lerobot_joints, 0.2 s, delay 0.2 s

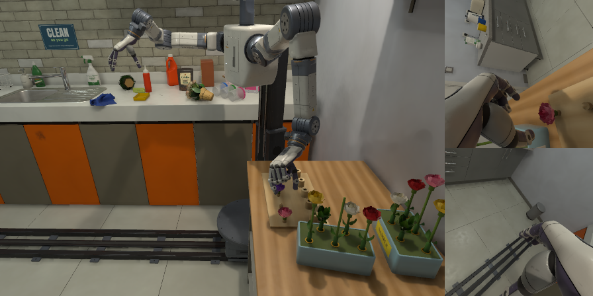R joints 91 30 -70 95 -120 93 -121, 617 -97 440, 0 0 -100, 100 0 0, 96, tips 15 -12 123, 21 106 124, 4 106 125, -13 107 122, -28 104 102. L joints -29 119 -65 109 122 47 -30, 237 656 136, 4 47 -88, -100 8 0, 36, tips 15 -12 124, 15 -82 125, 6 -44 74, -10 -40 66, -22 -39 59. Torso joints 866. Camera 708 1281 670, -33 -83 -45, -92 38 -2
{"right_j1.pos": 91.5, "right_j2.pos": 29.7, "right_j3.pos": -69.8, "right_j4.pos": 95.2, "right_j5.pos": -120.2, "right_j6.pos": 93.3, "right_j7.pos": -120.9, "right_grip.pos": 100, "right_thumb_x.pos": 14.9, "right_thumb_y.pos": -12.0, "right_thumb_z.pos": 123.1, "right_index_x.pos": 21.1, "right_index_y.pos": 105.6, "right_index_z.pos": 124.2, "right_middle_x.pos": 3.9, "right_middle_y.pos": 106.3, "right_middle_z.pos": 125.3, "right_ring_x.pos": -12.5, "right_ring_y.pos": 106.7, "right_ring_z.pos": 121.6, "right_little_x.pos": -28.1, "right_little_y.pos": 104.4, "right_little_z.pos": 102.2, "left_j1.pos": -28.7, "left_j2.pos": 118.5, "left_j3.pos": -64.6, "left_j4.pos": 109.5, "left_j5.pos": 121.6, "left_j6.pos": 46.7, "left_j7.pos": -30.5, "left_grip.pos": 38, "left_thumb_x.pos": 14.7, "left_thumb_y.pos": -11.8, "left_thumb_z.pos": 124.4, "left_index_x.pos": 14.9, "left_index_y.pos": -82.3, "left_index_z.pos": 125.2, "left_middle_x.pos": 6.4, "left_middle_y.pos": -43.7, "left_middle_z.pos": 74.2, "left_ring_x.pos": -9.6, "left_ring_y.pos": -39.7, "left_ring_z.pos": 66.2, "left_little_x.pos": -21.5, "left_little_y.pos": -39.1, "left_little_z.pos": 59.0, "t1.pos": 865.8}

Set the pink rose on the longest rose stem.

{"right_j1.pos": 91.4, "right_j2.pos": 29.8, "right_j3.pos": -69.7, "right_j4.pos": 95.2, "right_j5.pos": -120.1, "right_j6.pos": 93.2, "right_j7.pos": -121.0, "right_grip.pos": 100, "right_thumb_x.pos": 14.9, "right_thumb_y.pos": -12.0, "right_thumb_z.pos": 123.1, "right_index_x.pos": 21.1, "right_index_y.pos": 105.6, "right_index_z.pos": 124.3, "right_middle_x.pos": 3.9, "right_middle_y.pos": 106.3, "right_middle_z.pos": 125.3, "right_ring_x.pos": -12.6, "right_ring_y.pos": 106.7, "right_ring_z.pos": 121.6, "right_little_x.pos": -28.2, "right_little_y.pos": 104.3, "right_little_z.pos": 102.2, "left_j1.pos": -30.1, "left_j2.pos": 111.5, "left_j3.pos": -60.7, "left_j4.pos": 103.8, "left_j5.pos": 119.3, "left_j6.pos": 44.6, "left_j7.pos": -34.2, "left_grip.pos": 38, "left_thumb_x.pos": 14.7, "left_thumb_y.pos": -11.6, "left_thumb_z.pos": 124.7, "left_index_x.pos": 14.9, "left_index_y.pos": -82.5, "left_index_z.pos": 125.2, "left_middle_x.pos": 6.4, "left_middle_y.pos": -43.7, "left_middle_z.pos": 74.3, "left_ring_x.pos": -9.6, "left_ring_y.pos": -39.8, "left_ring_z.pos": 66.4, "left_little_x.pos": -21.4, "left_little_y.pos": -39.1, "left_little_z.pos": 59.1, "t1.pos": 865.8}
